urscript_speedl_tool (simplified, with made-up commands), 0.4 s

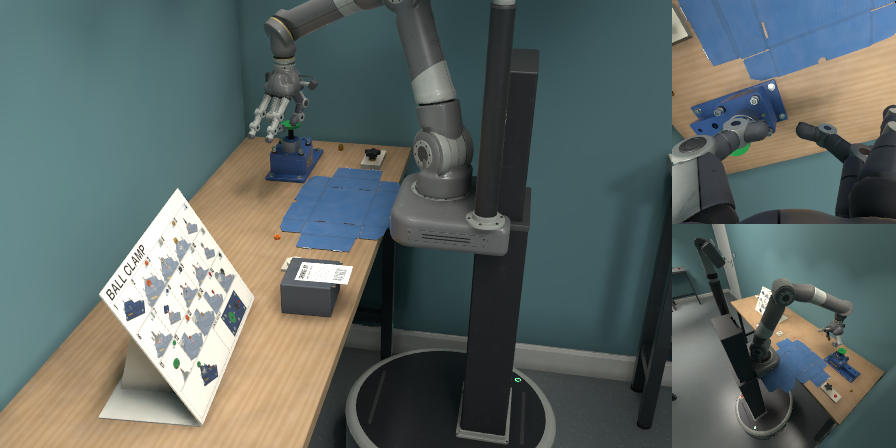R -144 778 2127, 1 100 -1, -55 0 -84, 33, tips 0 -31 156, 30 124 157, 0 25 160, -30 124 157. Base. Camera 953, 0 45 89, 100 1 0

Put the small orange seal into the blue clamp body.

speedl(in_tool([0.117, 0.196, 0.049, 0.01, -0.02, 0.29]), a=5)
rq_move(215)
set_thumb([0.000, 0.005, -0.003])
set_index([0.000, -0.003, 0.002])
set_middle([0.000, -0.010, -0.005])
set_ring([0.000, -0.004, 0.002])
set_base([0.000, 0.000, 0.000])
